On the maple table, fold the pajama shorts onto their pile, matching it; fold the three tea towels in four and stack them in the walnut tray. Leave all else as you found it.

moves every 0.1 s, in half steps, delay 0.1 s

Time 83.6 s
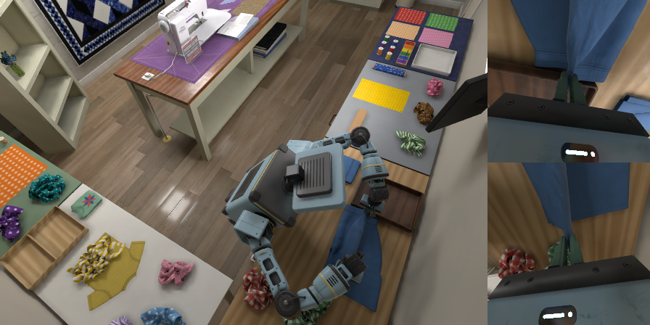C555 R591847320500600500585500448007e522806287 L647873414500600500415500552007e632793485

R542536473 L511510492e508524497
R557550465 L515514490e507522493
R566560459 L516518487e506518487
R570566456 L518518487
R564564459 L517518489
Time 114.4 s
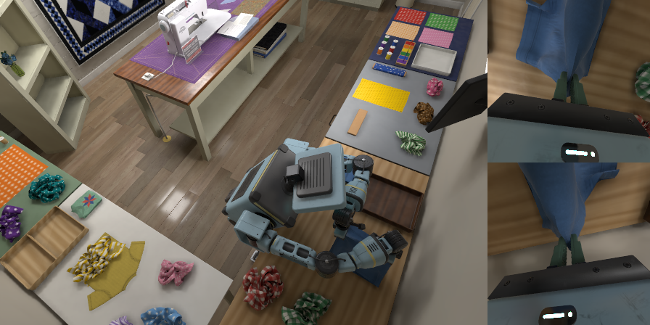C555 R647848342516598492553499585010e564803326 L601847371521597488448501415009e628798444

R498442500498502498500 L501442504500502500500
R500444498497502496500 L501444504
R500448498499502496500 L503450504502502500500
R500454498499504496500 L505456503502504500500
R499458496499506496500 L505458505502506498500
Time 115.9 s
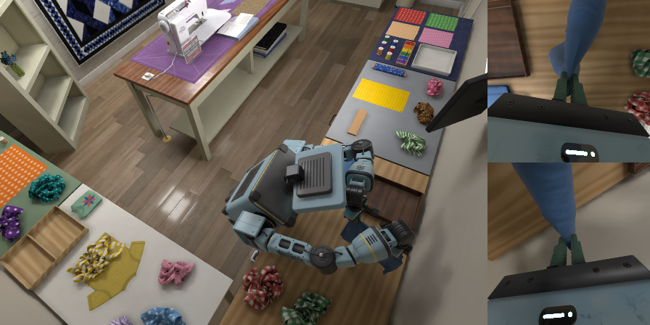C555 R645815336527595486575489565010e559787325 L611815377527595485425511435008e626782454

R497484478504526489500 L540484508504526489500
R497486478506526489500 L546486507504526489500
R499488480506528489500 L549486504506528489500
R499488480506528489500 L551488504506528487500
R499490480506528489500 L551492502506528487500
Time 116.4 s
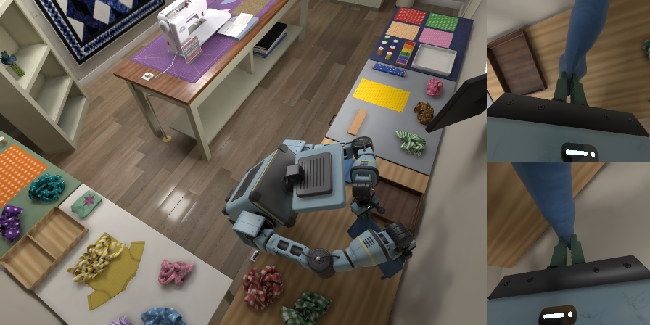C555 R645810330533593482588477542010e556786321 L623810379532593482412522458008e627783460

R497494480506528489500 L551494500508528487500
R497498484506528487500 L552496498508528487500
R499498484508528487500 L554498495508528487500e502500512
R500498486508528487500 L556500493508528487500
R498500488508528487500 L557498491508528487500
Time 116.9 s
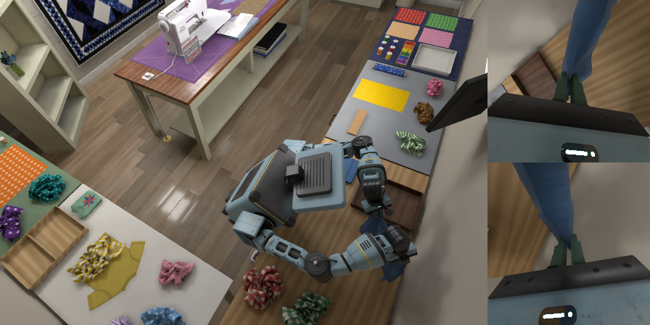C555 R644809325538590479592465516010e553786317 L638809379538590480408535483008e628784462

R498500488510526486500 L557500491508528487500
R500500488510526488500 L555500489508528487500
R500500490508524489500 L551500488508524487500
R501500494506522489500 L546498487508522487500
R501498494506520489500 L544498485508520489500
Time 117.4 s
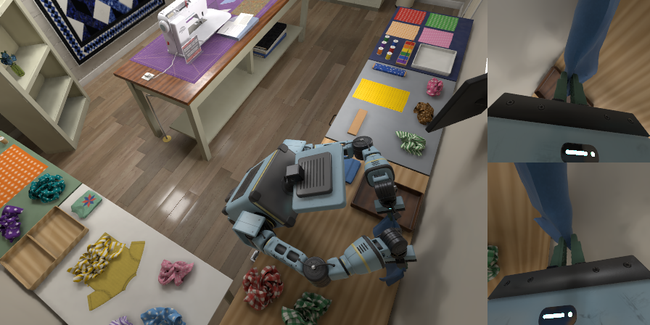C555 R644809323543587476589455493010e551787314 L651809376542588477411545507008e629786462

R503498495509518491500 L542498483506520489500
R505500495509518491500 L542500483506520489500
R505500495507518491500 L540500484506518489500
R503500495506518489500 L540500484506516489500
R504498497506518489500 L540498484507516491500
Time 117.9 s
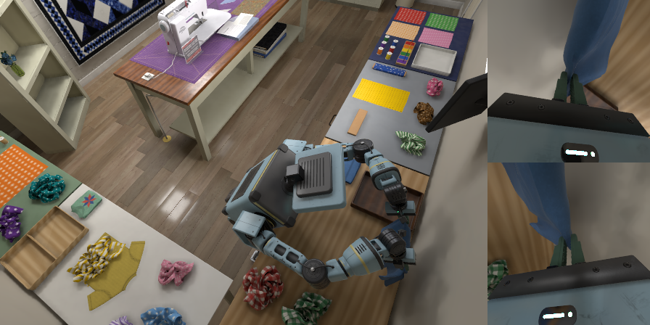C555 R645809321547585474580447473010e550788312 L664809371547585474420553527008e629788457

R504498497507516491500 L536498484507516491500
R504498497507514493500 L532498485507516491500
R504500497507510493500 L529500489507512491500
R502500498505508493500 L523500490505510493500
R502498500503508495500 L517500491503506495500
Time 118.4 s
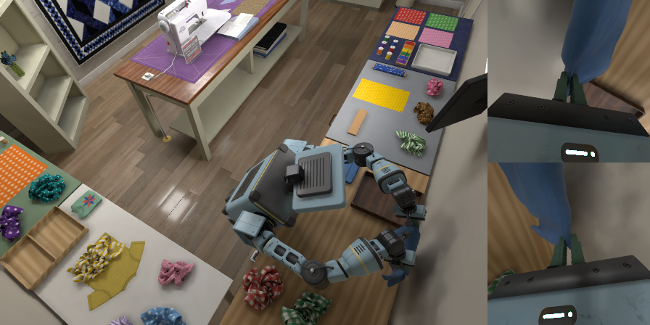C555 R646809320549583473572444460010e549789311 L672809368549583473427556540008e628789454

L512498496502504498500
R500498500
L500500500
L500500500500500498500
hold
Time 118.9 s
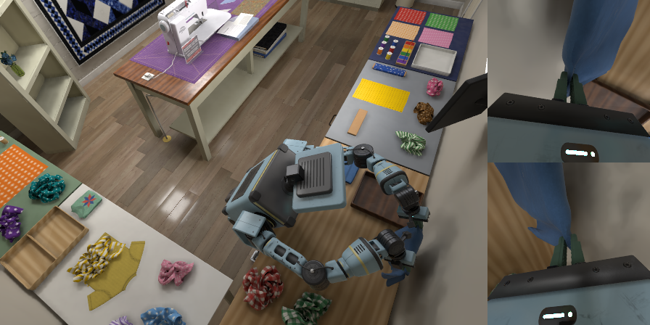C555 R647809320550582472570443457009e549789311 L675809366550582472430557543008e628789452

hold
hold
hold
L498498500
R498498500
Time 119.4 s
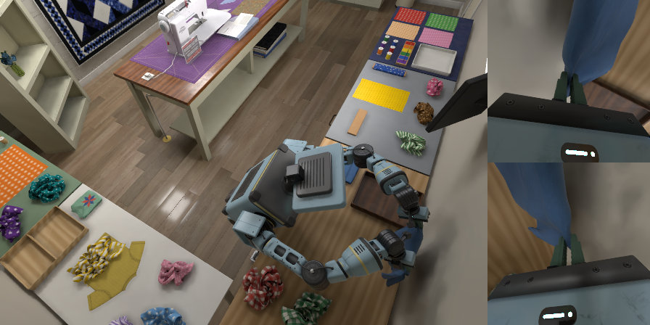C555 R647809320550582472570443457009e549789311 L675809366550582472430557543008e628790452

hold
hold
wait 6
B498502500
B496504500
B494508500
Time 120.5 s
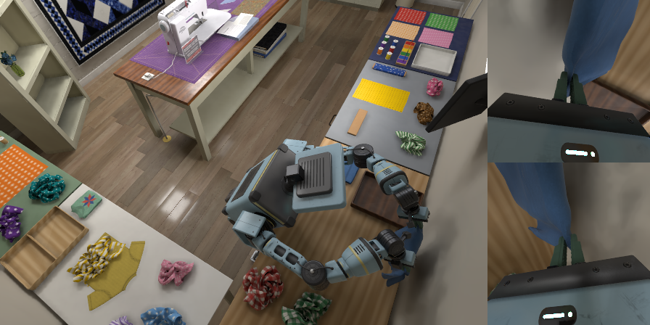C555 R646809320550582472570443457009e549789311 L675809366550582472430557543008e628789453

L499498504 B492511500
B490514500
B488516500
B486519500
B485522500
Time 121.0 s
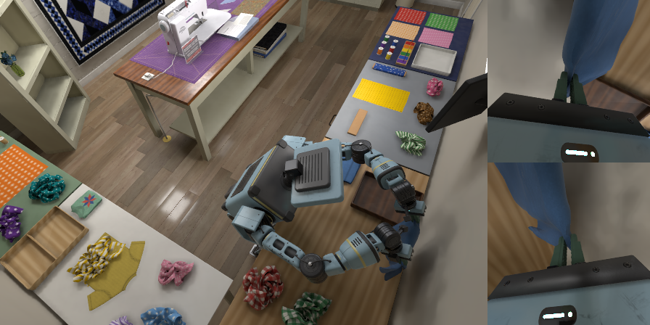C555 R645809328550582472570443457009e548789319 L674809374550582472430557543008e627790460

B483524500
B481526500
B479529500
B477531500
B476533500
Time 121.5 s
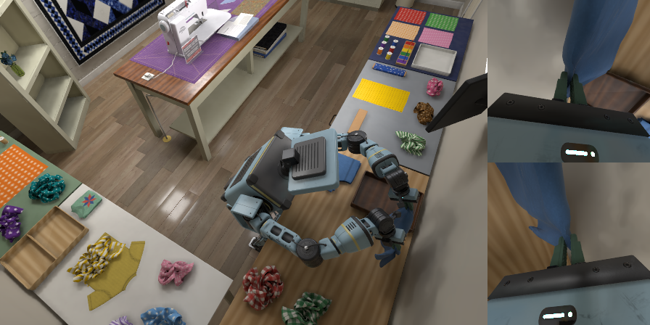C555 R643809344550582472570443457009e546789335 L672809391550582472430557543008e625790477

B475534500
B474536500
B473537500
B472538500
B471539500
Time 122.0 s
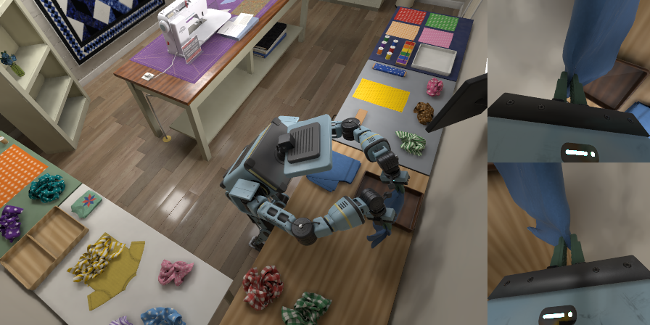C555 R640809370550582472570443457009e542789364 L668809417550582472430557543008e621790505

B471539500
B471540500
B471540500
B471540499
B472539500
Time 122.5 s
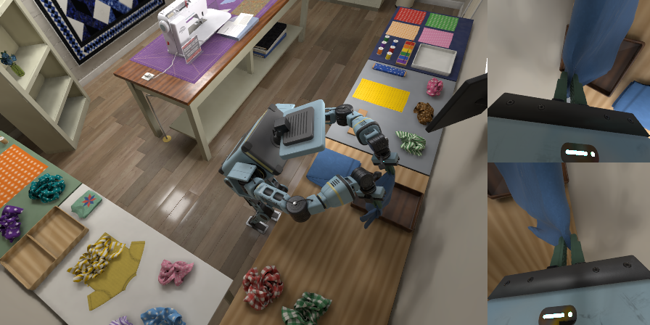C555 R637809397550582472570443457009e539789390 L665809443550582472430557543008e618790531

B472539500
R500500498 B472538500
B473537500
B474535500
B475534500
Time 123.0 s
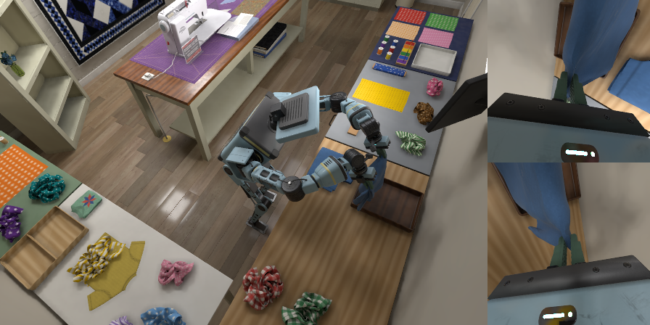C555 R634809420550582472570443457009e537789411 L662809466550582472430557543008e616790552

B476533500
B478531500
B479528500
B481526500
B483524500
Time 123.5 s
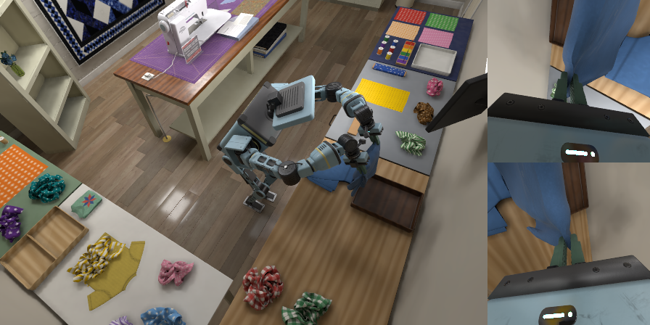C555 R631809441550582472570443457009e534789432 L660809487550582472430557543008e613790573

B484522500
B486519500
B488516500
B491513500
B493510500
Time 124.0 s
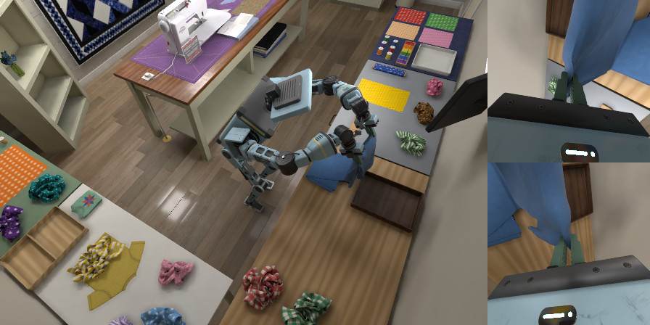C555 R629809455550582472570443457009e532789446 L658809501550582472430557543008e611790587

B495507500
B497504500
hold
hold
hold
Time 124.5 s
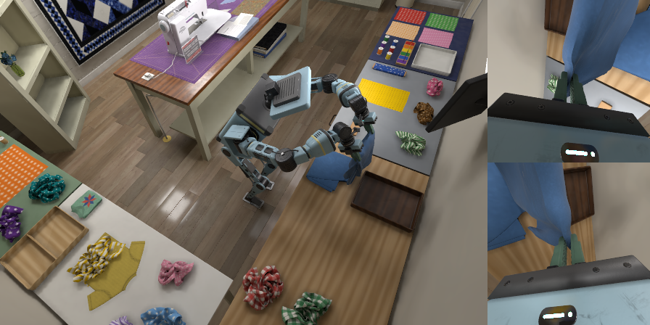C555 R629809459550582472570443457009e532789450 L657809505550582472430557543008e611790591

hold
hold
hold
hold
hold
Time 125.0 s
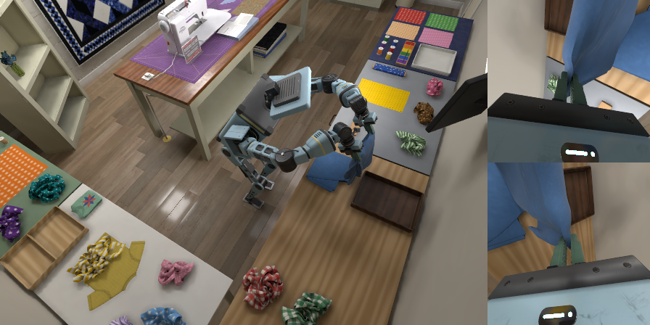C555 R629809459550582472570443457009e532789450 L657809505550582472430557543008e611790591

hold
hold
hold
hold
hold
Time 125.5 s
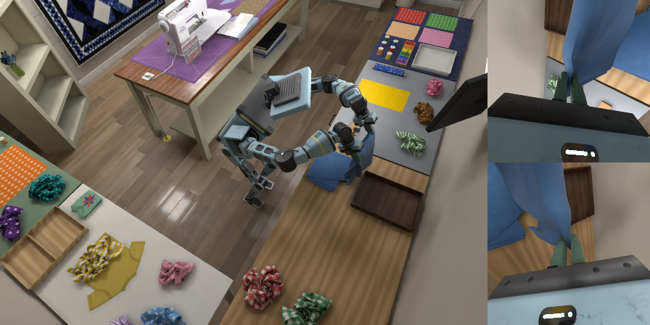C555 R629809459550582472570443457009e532789450 L657809505550582472430557543008e611790591

hold
hold
hold
hold
hold
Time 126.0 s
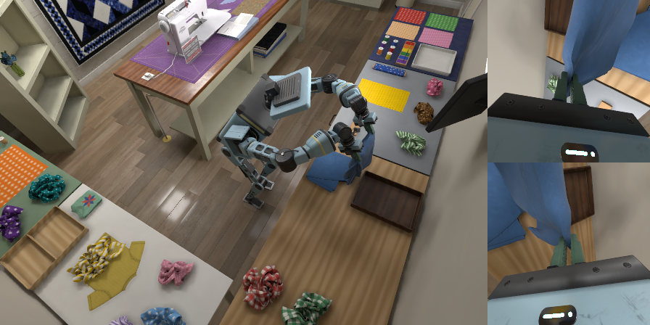C555 R629809459550582472570443457009e532789450 L657809505550582472430557543008e611790591

hold
hold
R506502499 L506502499
R515506496 L516506497
R527514494500500498500 L528514496500500498500
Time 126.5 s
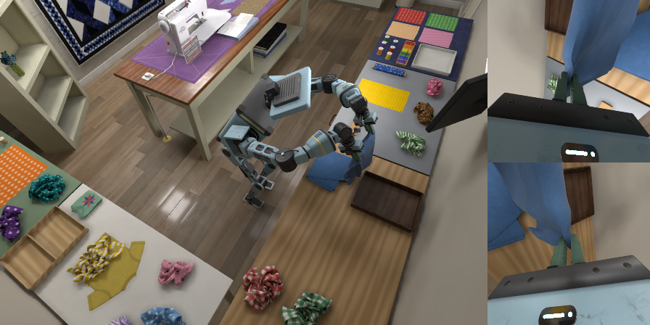C555 R630810458550582472570443457009e533789451 L659810505550582472430557543008e611790590

R533518493 L536518494
R537522490497500496500 L538522494499500496500
R535522490 L538524494
R529526493497500496500 L530524495499500496500
R520526497 L520524497497500496500
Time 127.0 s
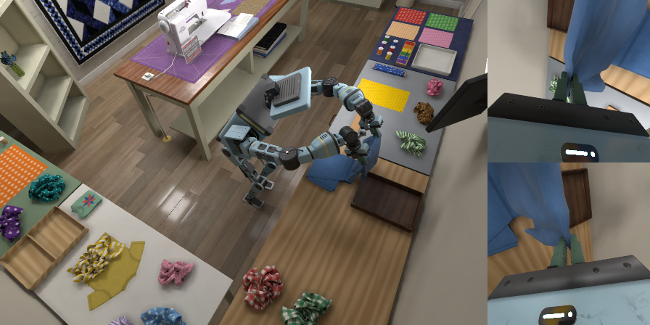C555 R639816456552580471568440458009e538793455 L668816503552581472431559543008e611794587

R508528499500500498500 L508528501497502496500
R498532502500500498500 L498532502
R490538504499500496500 L490536504500500498500
R487542506 L487540506500500498500
R483542509500500498500 L483542509498500498500e511512531
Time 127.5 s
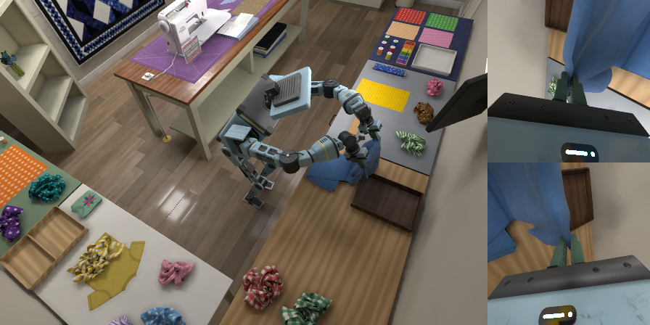C555 R639824456554579470567439458009e537796452 L668824503553579471433561542008e613798590

R482544511 L482544511498500498500e511514531
R480542511498500498500 L480542511499500496500
R478540512 L478540512
R474538514500500498500 L474536514498500498500
R466538518500500498500 L466538518498500498500
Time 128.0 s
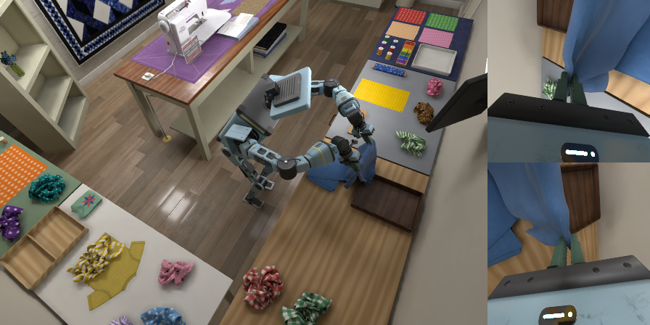C555 R633837460555578470566437459009e532803445 L662837507555577469434563541008e616804599

R457538523497500496500 L457540523497500496500
R450538526497500496500 L450538526497500496500
R446538527497500496500 L446538529497500496500
R446536527499500496500 L446536529499500496500e504512536
R450532526499500496500 L450532526499500496500e502508526
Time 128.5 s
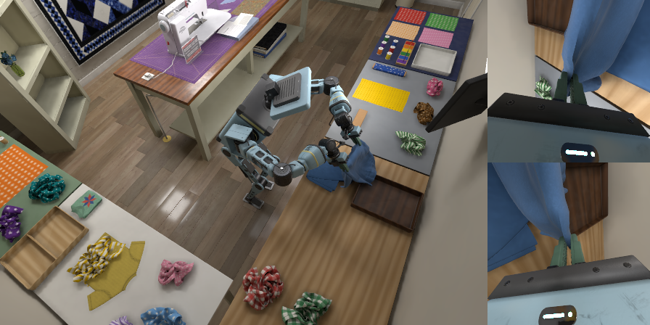C555 R622846466558575468563434460009e527806439 L650846513558575468437566540008e618808607

R455526523 L455526523e502508524
R466520518498500498500 L466522518500500498500e501506520
R480512511 L480512511
R491506506 L491506506
hold
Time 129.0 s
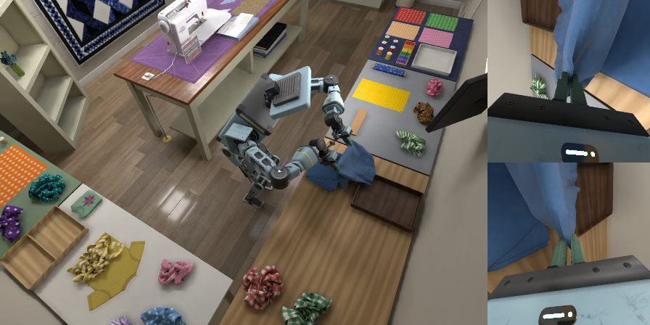C555 R613851471560573467562432461009e523808436 L641851518560573467438568539008e618810612

hold
hold
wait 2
L502500498
R500500498
hold
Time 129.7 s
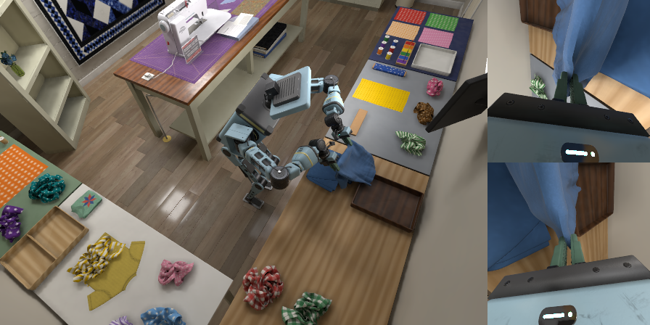C555 R613852471560573467562432461009e523808436 L641852518560573467438568539008e618810612

hold
R500500500
hold
L500498500
R504492499 L504492497
R510482496 L509482494498500498500
R517466493500500498500 L517466491
R523454490 L522452488
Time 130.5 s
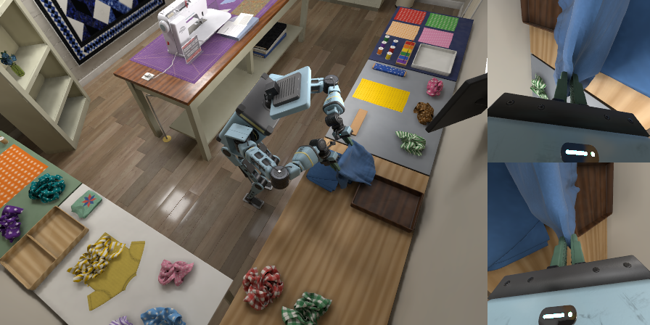C555 R614849470560573467562432461009e523807436 L643849517560573467438568539008e618809612

R526440488498500498500 L526438484500500498500
R530432487497500496500 L528432483499500496500
R530426487 L528426483497500496500
R526424488499500496500e506462515 L524426486497500496500e492462489
R521426491497500494500 L518426489497500494500
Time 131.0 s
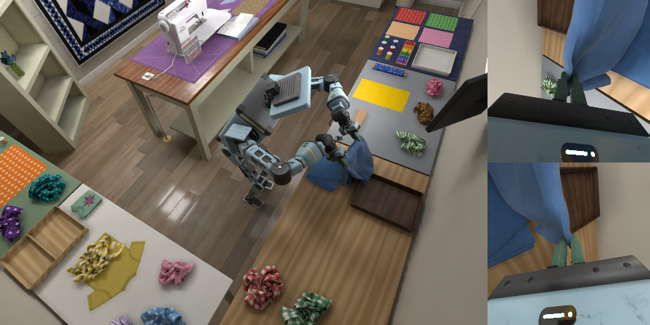C555 R621834467561572466561430462009e525801439 L649834513561572466439570538008e617803609

R514430496 L513428494
R506430497497500496500 L507430495497500496500
R502434500497500494500 L502432498497500494500
R498430500497500494500 L498428500497500492500
R496426501497500494500 L496424501497500492500
